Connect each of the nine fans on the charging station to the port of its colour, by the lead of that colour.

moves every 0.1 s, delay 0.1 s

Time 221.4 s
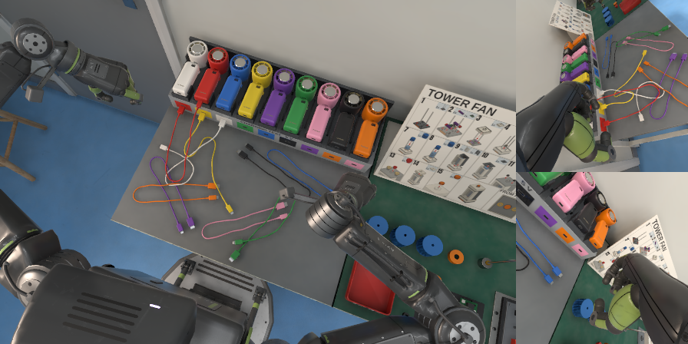C572 R554695295532593480552501585014t517527606i517568608m506544574r490540566l478539560e585661236 L416681353500600502400499510026t516481606i516425607m506456574r490460566l479461559e348651302

R483511487495523495500e482449531 L488503495498497499500
R481512484495526496500e473447534 L494501497
R478513482494528496500e468456536
R475514481493529496500e466469538
R471515481493529497500e464477537 L501499499
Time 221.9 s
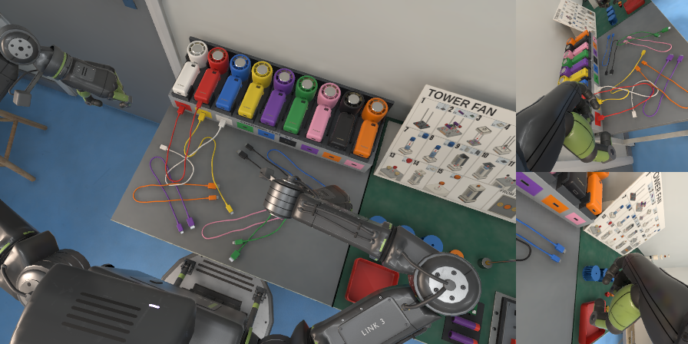C572 R542702285524586456586501550014t517527606i517568608m506544574r490540566l478539560e571637255 L412682352501600500400501507026t516481606i516425607m506456574r490460566l479461559e345652300

R468517481493529498500e462480534
R466517482493529499500e464489531
R463517482493529500500e472504528
R461519483492529501500
R459520484492529502500
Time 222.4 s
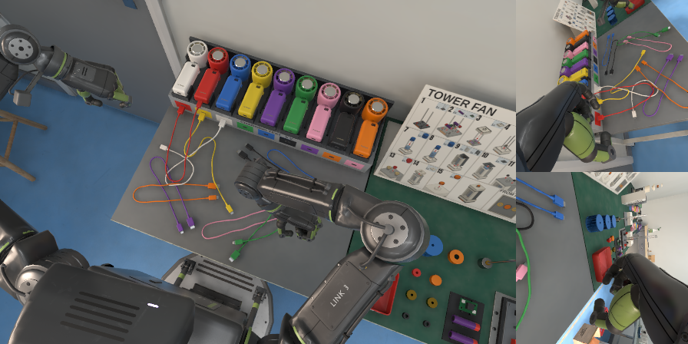C572 R522711275498579438600501497014t517527606i517568608m506544574r490540566l478539560e553635272 L412683352501600500400501507026t516481606i516425607m506456574r490460566l479461559e345652300

R456520486493529503500
R454520488493529504500
R453521491493528504500
R454521493494527505500
R459518494495524505500
